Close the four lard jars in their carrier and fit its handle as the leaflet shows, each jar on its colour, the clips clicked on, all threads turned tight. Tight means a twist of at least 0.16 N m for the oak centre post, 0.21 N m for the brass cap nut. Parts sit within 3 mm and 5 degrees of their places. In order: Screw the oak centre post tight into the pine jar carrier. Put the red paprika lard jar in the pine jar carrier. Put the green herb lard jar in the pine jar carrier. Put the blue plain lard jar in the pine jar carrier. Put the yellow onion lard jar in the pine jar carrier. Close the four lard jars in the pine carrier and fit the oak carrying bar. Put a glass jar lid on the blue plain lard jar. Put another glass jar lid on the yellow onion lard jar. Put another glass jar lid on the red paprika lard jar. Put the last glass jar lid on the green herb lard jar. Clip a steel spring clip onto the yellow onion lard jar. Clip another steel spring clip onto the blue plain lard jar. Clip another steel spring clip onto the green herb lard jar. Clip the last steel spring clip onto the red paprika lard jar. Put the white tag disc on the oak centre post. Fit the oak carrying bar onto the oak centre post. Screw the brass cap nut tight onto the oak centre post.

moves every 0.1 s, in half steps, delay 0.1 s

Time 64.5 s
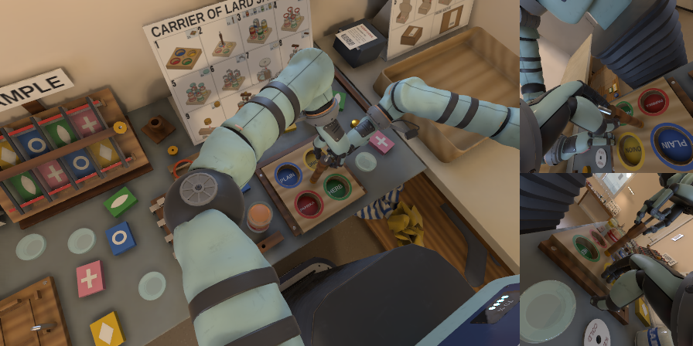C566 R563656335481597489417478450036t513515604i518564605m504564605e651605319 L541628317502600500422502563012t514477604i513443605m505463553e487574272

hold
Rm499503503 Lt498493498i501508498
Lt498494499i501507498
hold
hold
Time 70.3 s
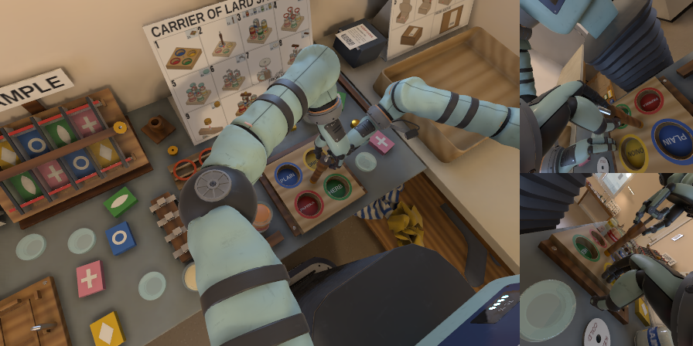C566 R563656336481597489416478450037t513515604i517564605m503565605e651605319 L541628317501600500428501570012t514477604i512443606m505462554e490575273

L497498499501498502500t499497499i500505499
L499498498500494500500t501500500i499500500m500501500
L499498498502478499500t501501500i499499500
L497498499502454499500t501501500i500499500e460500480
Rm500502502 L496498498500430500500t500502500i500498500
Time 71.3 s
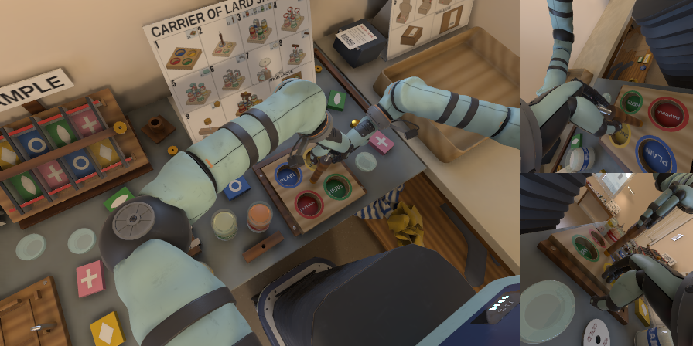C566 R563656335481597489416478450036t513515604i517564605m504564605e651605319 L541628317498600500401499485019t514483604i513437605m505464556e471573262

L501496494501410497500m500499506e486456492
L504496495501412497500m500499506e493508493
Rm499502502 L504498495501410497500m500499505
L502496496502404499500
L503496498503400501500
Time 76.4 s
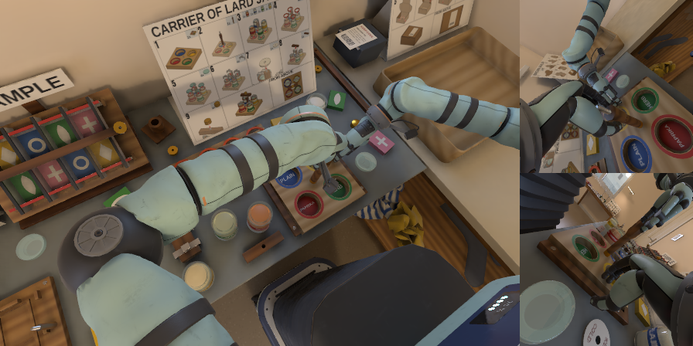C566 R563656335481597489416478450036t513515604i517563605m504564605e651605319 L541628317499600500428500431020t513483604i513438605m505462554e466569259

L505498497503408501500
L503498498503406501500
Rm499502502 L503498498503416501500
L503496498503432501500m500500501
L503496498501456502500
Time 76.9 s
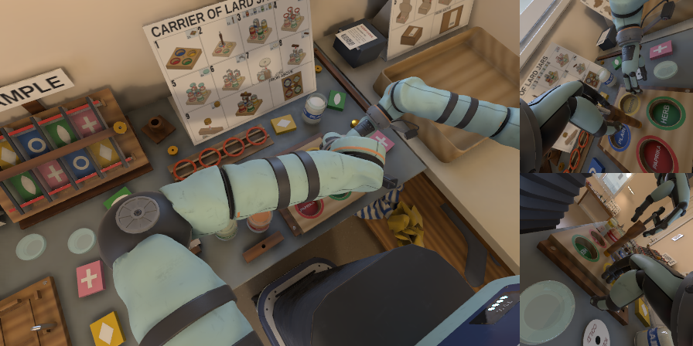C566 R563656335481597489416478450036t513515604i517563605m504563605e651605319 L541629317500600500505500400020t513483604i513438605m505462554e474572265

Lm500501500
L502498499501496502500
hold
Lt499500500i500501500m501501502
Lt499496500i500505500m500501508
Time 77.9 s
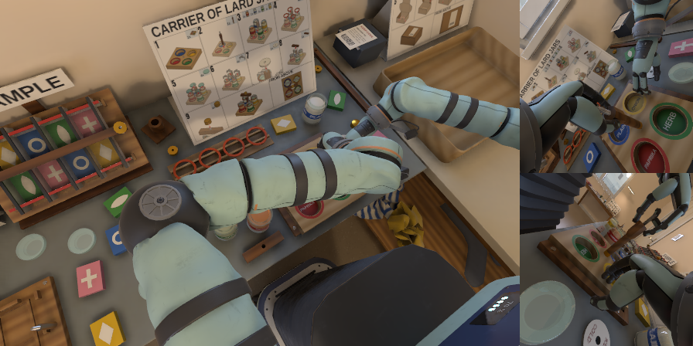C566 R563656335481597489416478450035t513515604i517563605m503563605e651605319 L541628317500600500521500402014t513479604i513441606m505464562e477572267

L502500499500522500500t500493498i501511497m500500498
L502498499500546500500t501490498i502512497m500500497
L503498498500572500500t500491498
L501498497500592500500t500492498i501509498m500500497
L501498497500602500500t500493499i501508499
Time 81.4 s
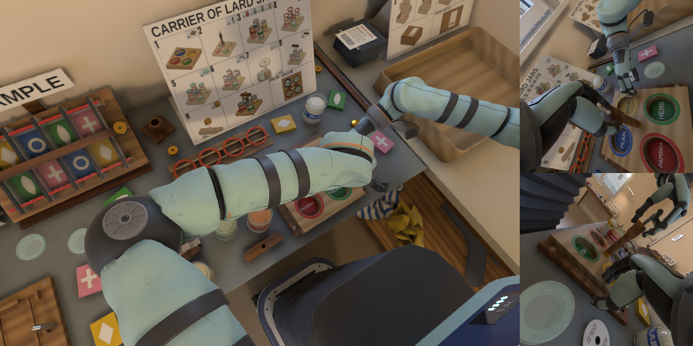C566 R563655335481597489417478450036t513515604i517564605m504563605e651605319 L541629317500600498490499400021t514484604i512437605m505463557e471571263

L503496498502450503500
hold
Rm499503501 Lm501501499
hold
Lt499500500i501501500m501501501
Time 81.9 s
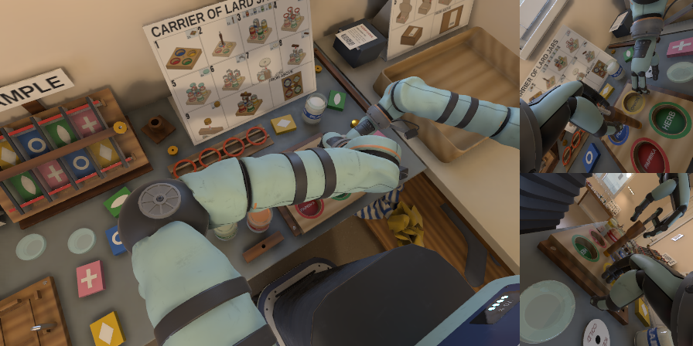C566 R563656335481598489416478450036t513515604i517564605m504564605e651605319 L541629317500600499520499402021t514484604i512437605m505463557e477571267

L503496498503500501500t499496500i501506500m500501505
R499506498i501500500 L503498498504502502500i500506500
L502498496502504503500t499496500i499505500
Rm499503502 L503498498501506502500t500496500i500501500
L503498498500506500500t500496500
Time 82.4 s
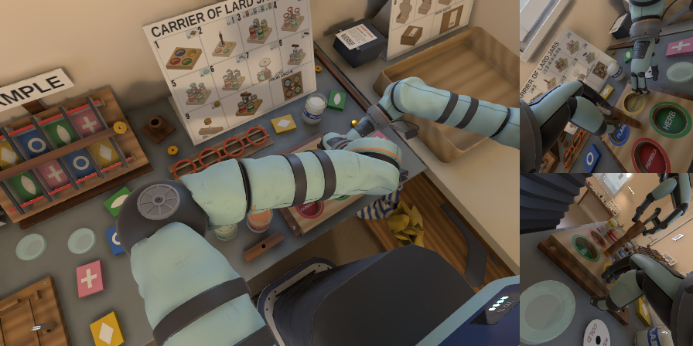C566 R563656335481598489416478450036t513515604i518564605m503564605e651605319 L541628317499600500518501402014t513480604i512441606m505464561e477571267

R501508497 L502500499500508500500t500499500i501505499
L502500499501522502500t500496499i501510498m500500499
L502498499501544502500t500492498i501513497m500500497
R500506500 L502498499501570502500t500491498
L503498498500592500500t500490498i502513497m500500497
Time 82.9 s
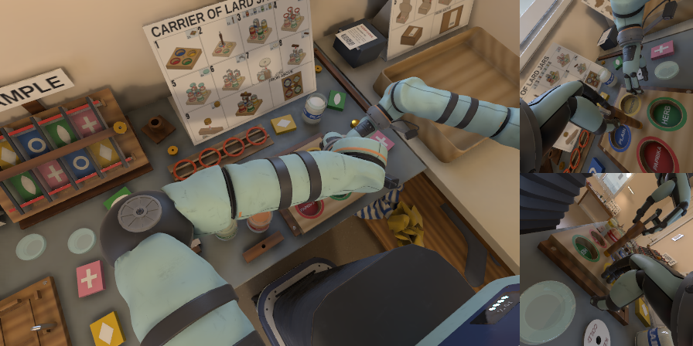C566 R563656335481597489416478450036t513515604i518564605m503564605e651605319 L541629317499600500491500400012t513478604i512443605m505463560e473572264

Ri499499500 L501498497500600500500
L501498497502598499500t500490497m500500497
Rm499503502 L499498498503594501500
Rm499503502 L498498501503592501500
Rm500503502 L498498501501596502500
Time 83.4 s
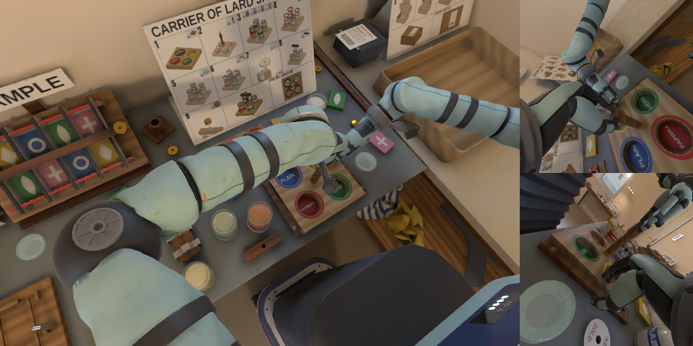C566 R563656335481598489416478450036t513515604i517564605m503564605e651605319 L541629317500600500416500446012t514478604i513444606m505463557e467567260

Rm500502502 L497498499500600500500i501511497m500500497
L497498499500604500500
Ri501499500 L497498499500606500500
Ri501500500 L497498499500600500500
L497498499501584502500i502512497m500499498
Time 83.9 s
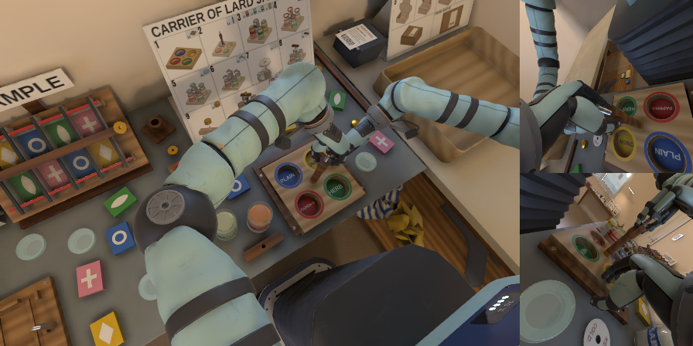C566 R563656336481598489416478450036t513515604i518563605m503564605e651605319 L541629317502600500408502538012t514478604i512444606m505463554e479576268

Rm500502502 L497498499501562502500
L496498498501532502500
Rm500501502
Lt498491498
Rm499501502 Lt498493499i502510498
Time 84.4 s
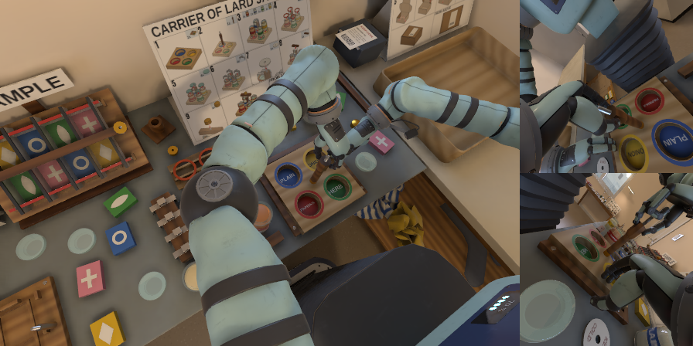C566 R563655336481598489416478450036t513515604i518563605m504564605e651605319 L541629317502600499428502569012t514478604i512444606m505462552e491575274

Lt499496499i501506498
L497498499501496502500t500499500i500502500
L497498499501486502500t501501500i500499500
L497498499500468500500t501501500i500499500
L497498499500448500500t500502500i500499500e453502477
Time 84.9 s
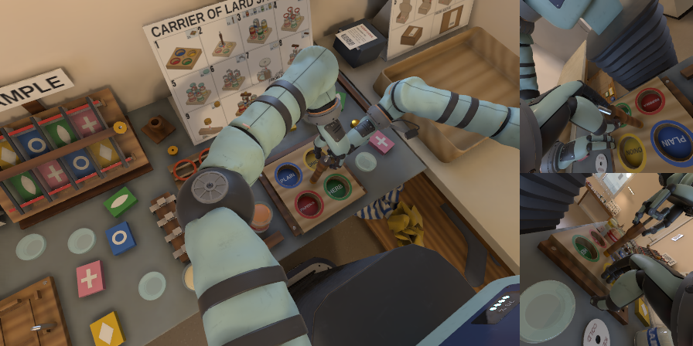C566 R563655335481597489416478450036t513515604i518563605m503564606e651605319 L541629317501600500422501563015t514479604i513442606m505462552e490575273

L498498497500426500500t500503500i500498500
L498498497502412499500t500504500i500495500m500500502
Rm500501501 L499496498501408497500t499503500i500496499m500503505
L501496497501408497500m500501506e445472463
L501498497501408497500t499501500m500502507
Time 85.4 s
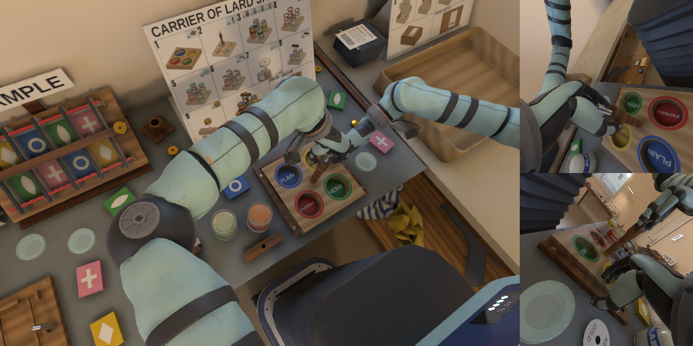C566 R563655335481597489416478450036t513515604i518563605m503564605e651605319 L541629317500600500400500492020t514483604i513437605m505464556e473575264

R501506497 L501496497501408497500i500501500m500499509
L501498494499410498500i500501500m500499506e487452494
L503498493500412500500m500499502
L504496495502410499500m500499500
R501508497 L503496498502408499500
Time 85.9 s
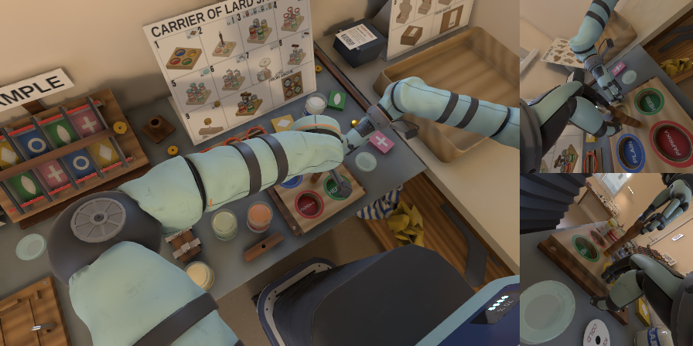C566 R563655335481598489416478450036t513515604i518563605m503564605e651605319 L541629317499600499442499419020t513483604i513437605m505463564e467563261

L503496498502406499500m500500499
R502506499 L503496498503410501500
L503496498502424503500
L503496498502442503500m500501499
L503496498501470502500m500501498
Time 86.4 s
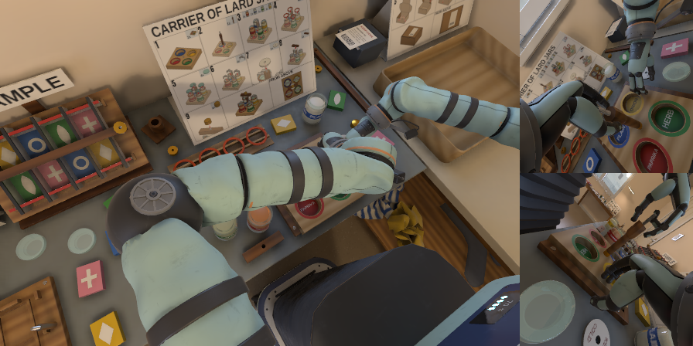C566 R563656335481598489416478450036t513515604i518563605m504564605e651605319 L541629317500600500518500402021t513483604i513437605m505463564e476567267

hold
hold
hold
R501508497 L502498496t500496500i500504500
L502498496499504503500
L501498497499506503500t500496500i500504500
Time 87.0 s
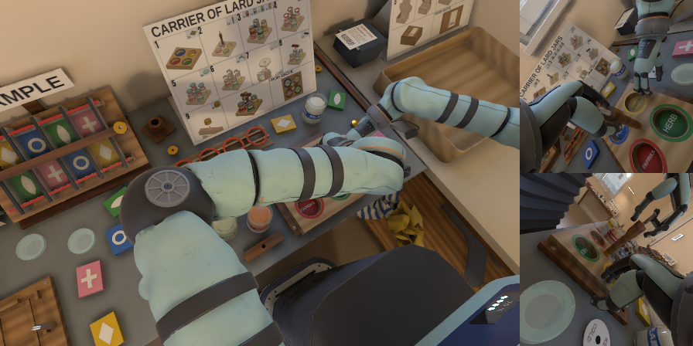C566 R563656335481598489416478450036t513515604i518563605m504564605e651605319 L541628317500600501526501403019t513483604i513438605m505463563e479567269

L501496497501506502500t500497500i500504500
Ri499500500 L503496498500506500500t500497500i500504500
L503498498500512500500t499500500i500501500
L501498497501534502500t500496499i501504499
L501496497501556502500t500492498i501508498m500500497
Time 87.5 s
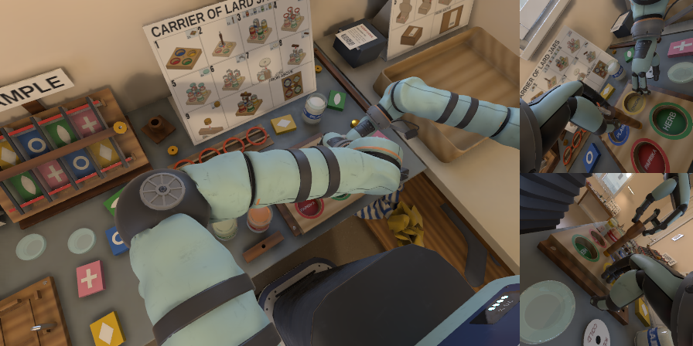C566 R563656335481597489416478450036t513515604i517563605m503564605e651605319 L541629317500600500519501402014t513479604i513442605m505463562e478567268

L502496499500580500500t500490498i501510498
L501498497498598501500t500493498i501508498
Ri501500500 L501498497500598500500t500493499m500500497
L501496497502592499500i501509498
L499496498502588499500t500491498i501510498
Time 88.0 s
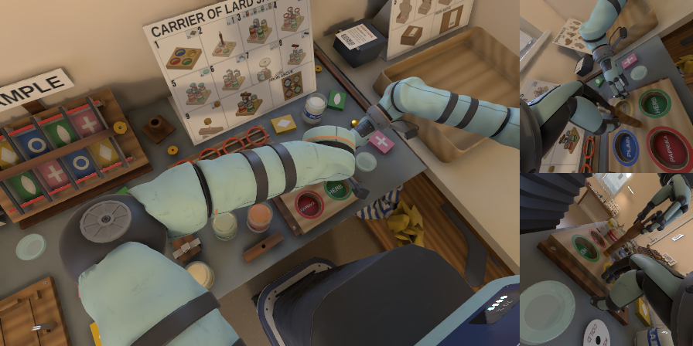C566 R563656335481597489416478450036t513515604i517563605m504564605e651605319 L541629317499600500446499416012t514478604i513443605m505463560e468566261

L498496501501588502500m500500497e507528503
Rm499501502 L498496501501590502500
R499506498 L497498499502598499500m500500497
L499498498502606499500t498491497
L499498498500608500500
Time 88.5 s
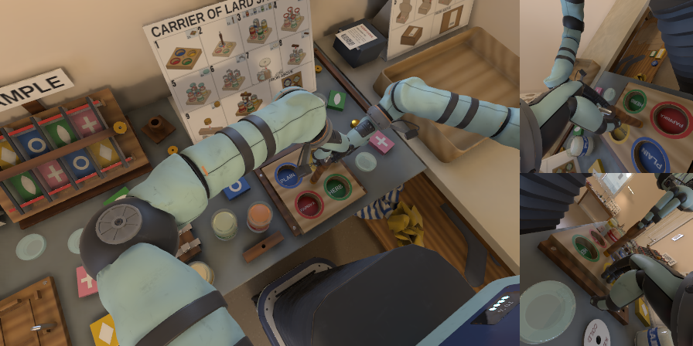C566 R563656335481598489416478450036t513515604i518564605m503564605e651605319 L541629317500600501401500488012t515478604i513443605m505462557e471572263

L499498498498602501500i502511497m500500498
R499508498 L497498499501586502500
L497496499501564502500
Rm500501502 L496496498501534502500t497491498m500500498
R499506498 Lt497492498i501509497
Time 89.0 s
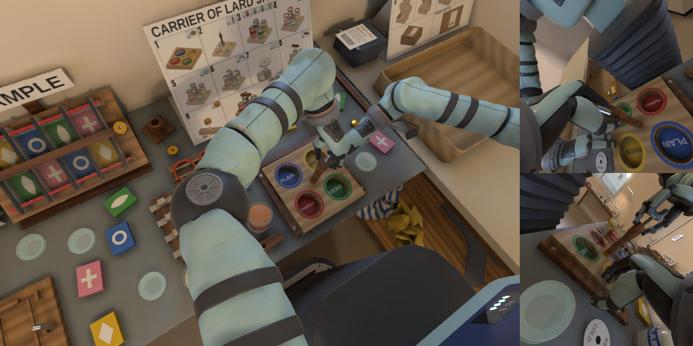C566 R563656335481597489417478450036t513515604i518564605m503564605e651605319 L541629317502600500426502567012t515478604i513443605m505462555e490575273

Lt497494499i501507498
R499508498 Lt498493499i501509498
Lt499495499i501506499
R501508497 L497498499501496502500t500499500i500502500
L497498499501486502500t500501500i500499500m500500501e490510495
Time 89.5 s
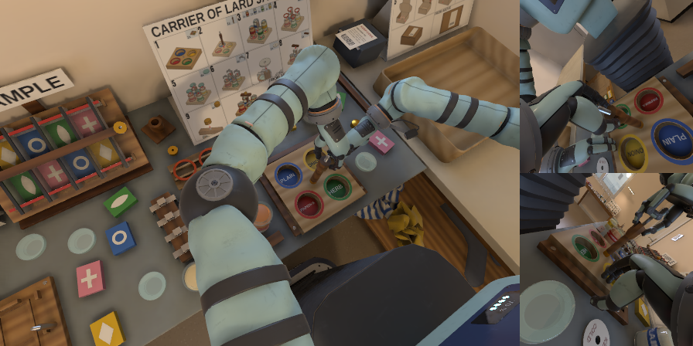C566 R563655335481597489416478450036t513515604i518564605m504564605e651605319 L541629317501600500428501570013t514478604i513442605m505462554e491575274

L496496498500466500500t500502500m500500501
L498498497500446500500t500502500i500499500
L498498497502428499500t500503500i500498500
L498498497501414497500i500497500m500500499
L499498498501408497500i500498500
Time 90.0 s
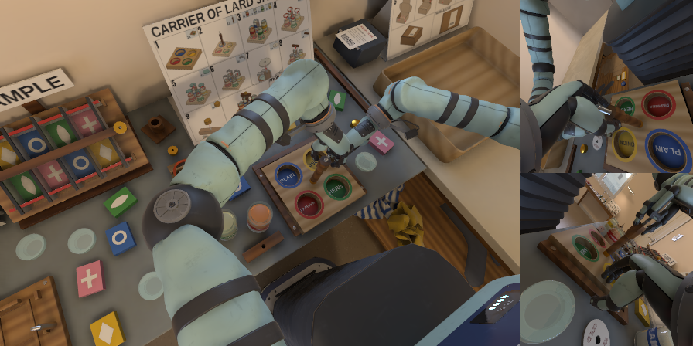C566 R563655335481597489416478450036t513515604i518564605m504564606e651605319 L541629317500600501404500528017t514481604i513440606m505462555e481577268

Rm499501501 L499496498502406499500
L500498496501406497500
L500498496501408497500e468470478
L502496496501410497500
L504498495501408497500
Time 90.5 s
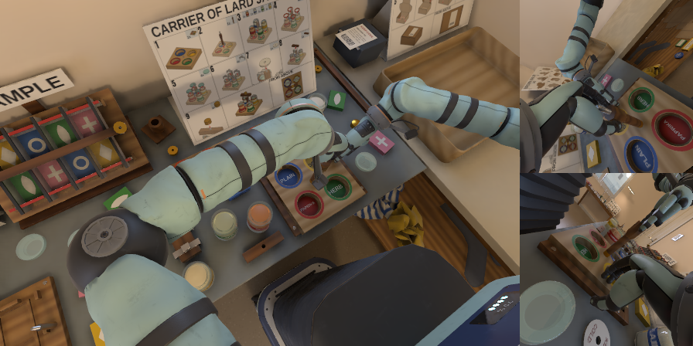C566 R563656335481597489416478450036t513515604i518564605m503564605e651605319 L541629317499600500418499443019t514482604i513438606m505462554e467572259

L502498496502408499500
L502498496502408499500
Rm500502502 L503498498500406500500
Ri499500500 L503496498501412502500
L503496498502426503500
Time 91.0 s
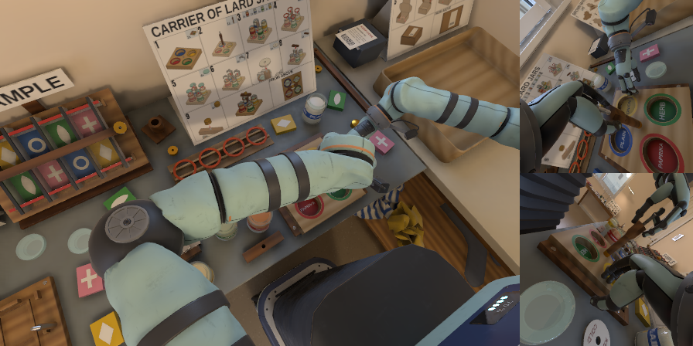C566 R563656335481598489416478450036t513515604i518564605m503563605e651605319 L541629317500600499492499400019t514482604i513438606m505462554e471573262

Rm500502502 L503498498502446503500
L502498499501472502500m500500501
hold
hold
L503498498501502502500t499500500i500502500m500502505
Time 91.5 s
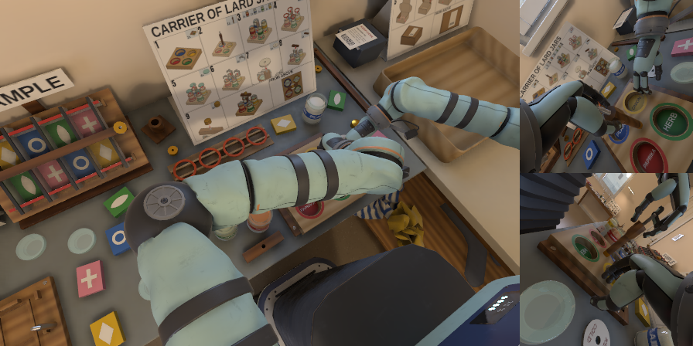C566 R563656335481598489416478450036t513515604i517564605m504564605e651605319 L541629317499600500524500403019t514482604i513438606m505462554e478573268

L503498498500504500500t499496500i500506500m500502508
L503498498500504500500m500501507
L502498499501506502500t500496500i500505500
R502506499 L502498499500508500500t499500500i500503499
L503498498500512500500t500496499i500507498m500499500
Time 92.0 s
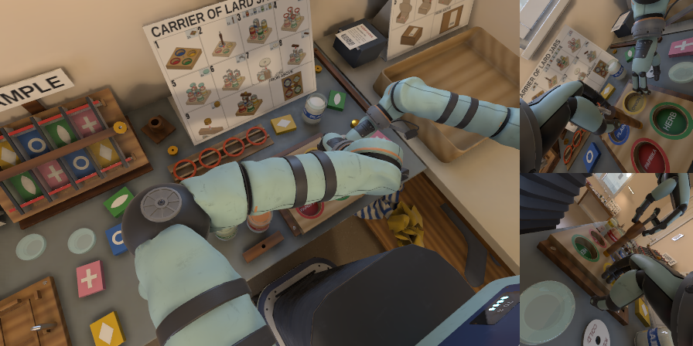C566 R563656335481598489416478450036t513515604i517564605m504564605e651605319 L541629317499600501520501402013t513479604i513442606m505464561e477573267

Rm500502502 L502498499500532500500t500492498i501511497m500500498
R501508497 L502498499500556500500t501490498i502512497m500500497
L501498497500580500500t501492498i502510498
L501498497500598500500t500494498i501508498m501500497
L501498497500602500500t500493498i501509498
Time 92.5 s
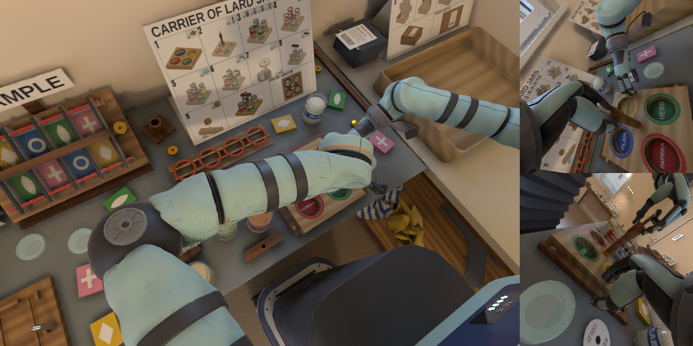C566 R563655335481597489416478450036t513515604i517564605m504564605e651605319 L541629317500600500470499405012t513478604i513443605m505464559e470574262

L501498497500602500500t500491498i501511497m500500497
L500498500503600501500i502512497
Rm499502502 L498498501503600501500m500500497
L498498501502602499500t499490498
R499508498 L497498499499606498500
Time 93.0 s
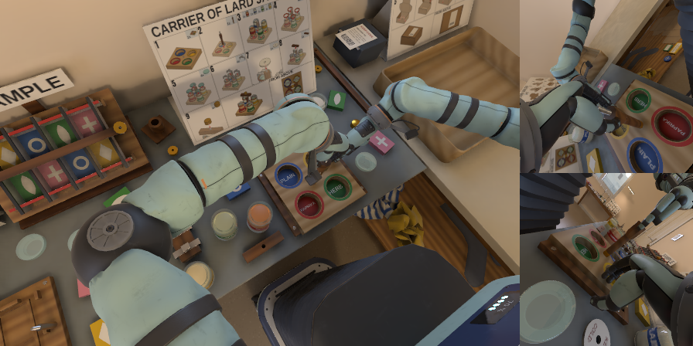C566 R563656335481597489416478450036t513515604i517564605m503564605e651605319 L541629317499600500404499471012t514478604i513444605m505463556e468571260

L497498499500608500500i501510497m500500498
L497498499501606502500
L497498499501592502500
L497498499501574502500i502512497m500499498
R499506498 L496498498501544502500
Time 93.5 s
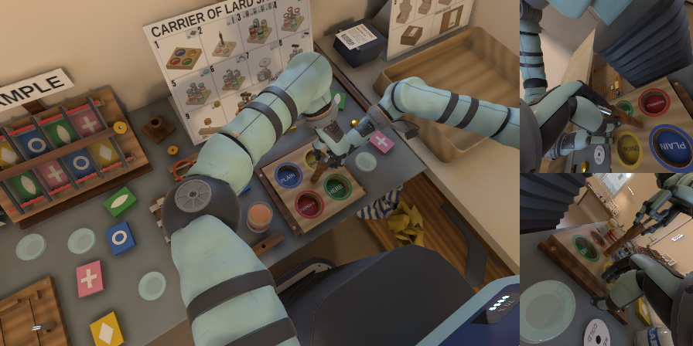C566 R563656335481597489417478450036t513515604i517564605m503564605e651605319 L542629317502600500420502560012t514477604i513443605m505463554e486576271

L496498498499518503500
Rm500501501 Lt498494498i501509498
L496498498501500502500
hold
Li501509498
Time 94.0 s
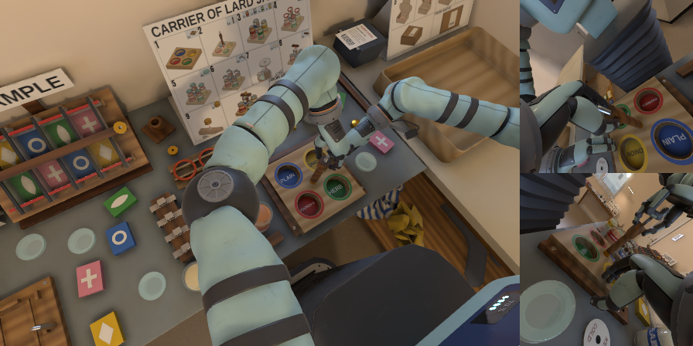C566 R563656335481598489416478450036t513515604i517564605m504564605e651605319 L541629317501600500429501570012t513478604i513443605m505462553e491576274

L497498499500496500500t500498500i500504500
R499508498m499500501 L497498499500492500500t501500500i500499500
L496498498501474502500t500501500
Rm499500502 L498498497501450502500t500502500i500498500
Ri501500500 L499498498502424499500t500503500i500498500e434504465
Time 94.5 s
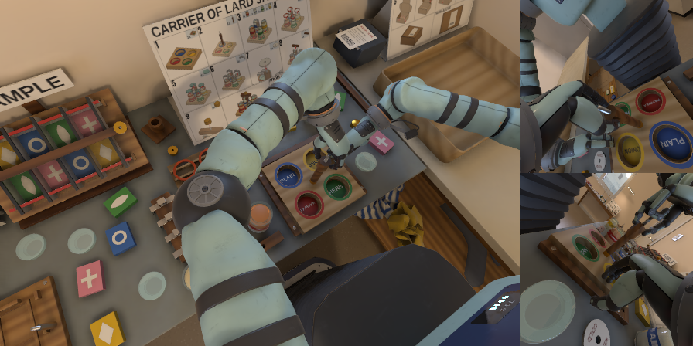C566 R563656335481597489417478450036t513515604i517564605m503564605e651605319 L541629317500600500419500558015t513479604i513441606m505462553e489576272

L499498498501404497500t500504500i500497500
L498498497501396497500
L500498496502396499500t500502500
R502506499 L501496497502400499500
L502496496501406497500
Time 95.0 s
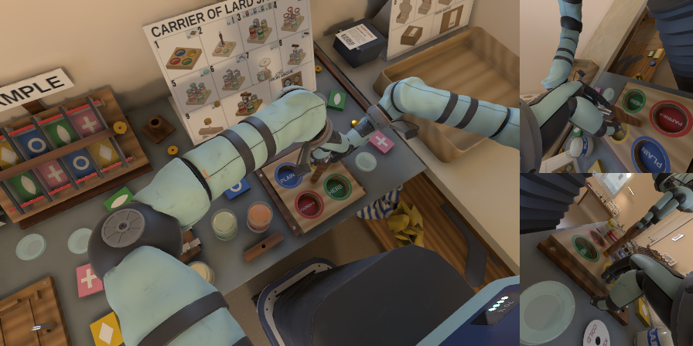C566 R563655335481597489417478450035t513515604i518563605m503563605e651605319 L541629317498600500404498471020t512483604i513438606m505462552e470574262

L504496495500416496500
L504496495501428497500
Rm500501501 L504496495503448498500
L502498496503476498500
L502498496
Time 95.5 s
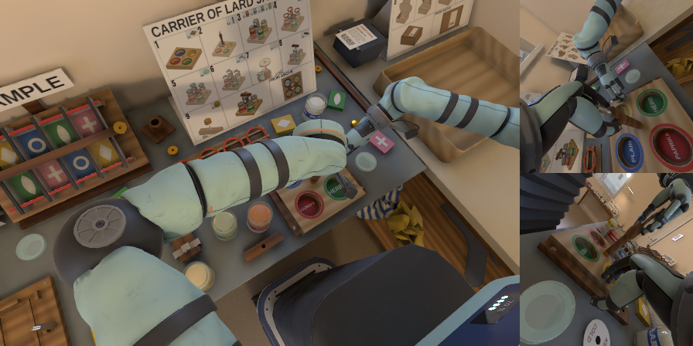C566 R563655335481597489417478450036t513515604i518563605m503564605e651605319 L541629317500600501442500419020t512483604i513438606m505462553e467566260

Lm500500501
hold
Lt500496501i500506500m500502510
hold
Lt500496500i500506499
Lt500499500m500499503
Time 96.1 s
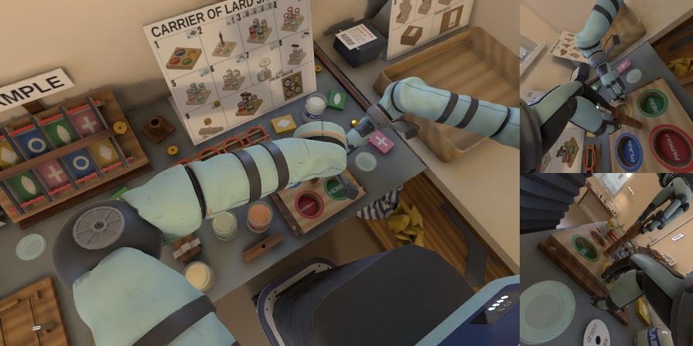C566 R563656335481598489416478450036t513515604i518563605m504564605e651605319 L541629317500600501443501418014t512480605i513442606m505464561e467567260

Rm499501502 Lt501495499i501506499m500499500
Lt501491498i501509498m500500498
Lm500500497
L504498495498504501500i501509498
L503498493m500500497
L503498493500504500500
L503498493500508500500m500500497
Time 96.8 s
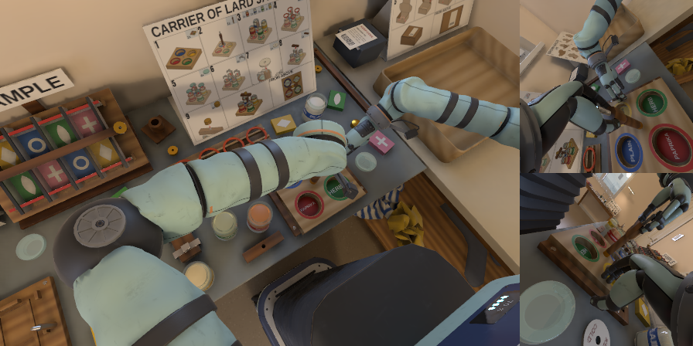C566 R563655335481598489417478450036t513515604i518563605m503564605e651605319 L541629317500600500441500419012t513478604i512444605m505463559e467566260

L503496493500508500500
L503498493500518500500
L501498494501536502500
L501498497501552502500m500500497
L501498497501568502500
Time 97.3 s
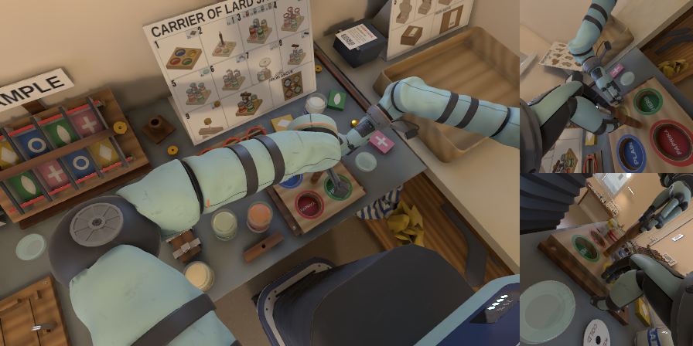C566 R563655335481597489417478450036t513515604i518563605m503564605e651605319 L541629317500600500429500430012t513478604i512443605m505463558e467565260

L499498498500578500500
L499498498500582500500
Rm500501501 L499498498502576499500t499493499m500500498
L499498498502562499500
L499498498500540500500t498494498i502508498m500500498
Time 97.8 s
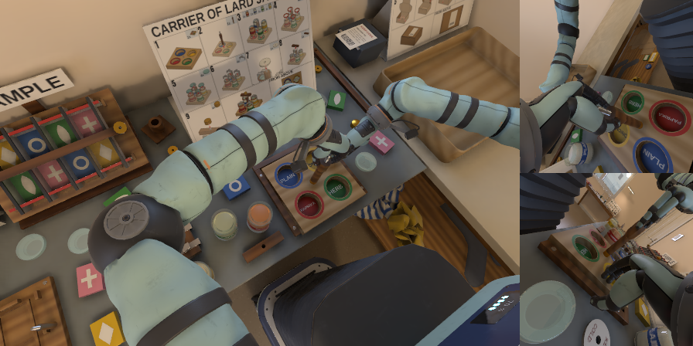C566 R563655335481597489417478450036t513515604i518563605m503564605e651605319 L541629317500600500400500493012t514478604i512443605m505463555e472572263

L498498497500518500500t498493498i502509498m500499499
Lt497494498i501508498
Rm500500501 Lt498495499i501507498
Lt498494499i501508498
L499498498501508502500t499493499i502510498
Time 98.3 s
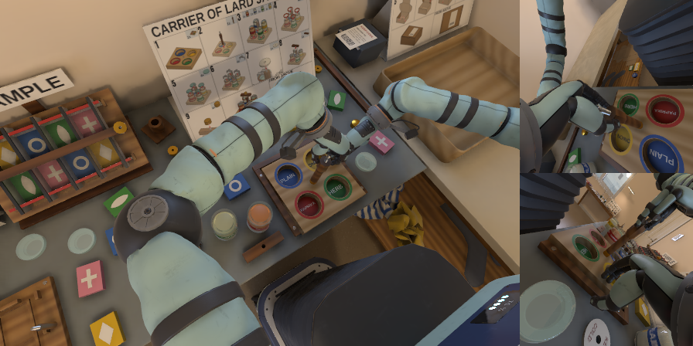C566 R563656335481598489416478450036t513515604i518563605m504564605e651605319 L541629317500600500401501512013t513478604i512443605m505462553e475574265

L499498498501524502500
Ri499500500 L499498498501534502500
Rm499499501 L499498498500538500500t498493498
L498498497500528500500
L498498497501512502500
